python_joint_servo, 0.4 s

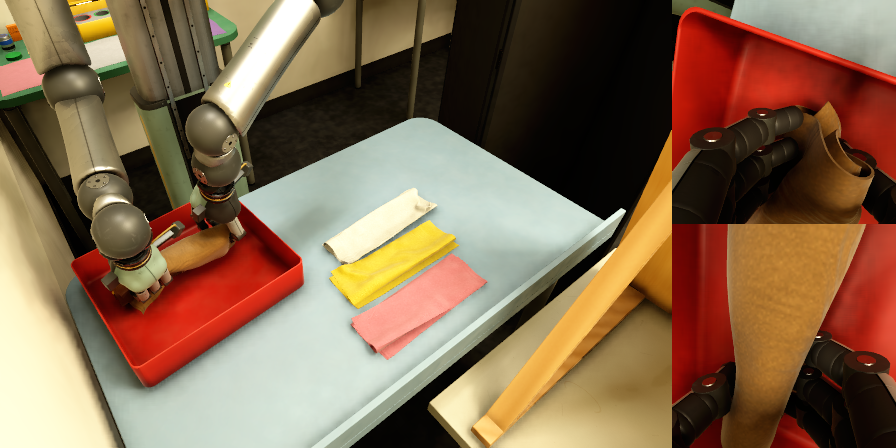R joints -3 1 9 90 -6 -111 -21, 344 -296 43, -41 0 -91, 87 31 -39, 17, tips 0 -36 145, 23 5 147, 0 -1 146, -23 -3 146. L joints 59 -16 -113 55 -69 6 1, 299 -124 53, -39 0 -92, 87 31 -38, 16, tips 0 36 145, 23 3 145, 0 2 145, -23 0 147. Torso joints 919. Base. Camera 984 -319 714, -58 41 -70, 60 80 -2
right.servo_j([-0.054, 0.017, 0.158, 1.576, -0.110, -1.936, -0.362])
right.gripper.move(0.017)
right.move_thumb(0.000, -0.036, 0.145)
right.move_index(0.023, 0.005, 0.147)
right.move_middle(0.000, -0.001, 0.146)
right.move_ring(-0.023, -0.003, 0.146)
left.servo_j([1.036, -0.274, -1.967, 0.960, -1.200, 0.097, 0.020])
left.gripper.move(0.016)
left.move_thumb(0.000, 0.036, 0.145)
left.move_index(0.023, 0.003, 0.145)
left.move_middle(0.000, 0.002, 0.145)
left.move_ring(-0.023, 0.000, 0.147)
torso.move(0.919)
base.move(0.000, 0.000, 0.000)

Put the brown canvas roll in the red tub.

right.servo_j([0.001, 0.026, 0.146, 1.497, -0.108, -1.926, -0.356])
right.gripper.move(0.014)
right.move_thumb(0.000, -0.034, 0.145)
right.move_index(0.023, 0.001, 0.146)
right.move_middle(0.000, -0.003, 0.146)
left.servo_j([1.036, -0.314, -1.991, 0.836, -1.204, 0.166, -0.048])
left.gripper.move(0.015)
left.move_thumb(0.000, 0.035, 0.144)
left.move_index(0.023, 0.003, 0.146)
left.move_ring(-0.023, 0.002, 0.145)
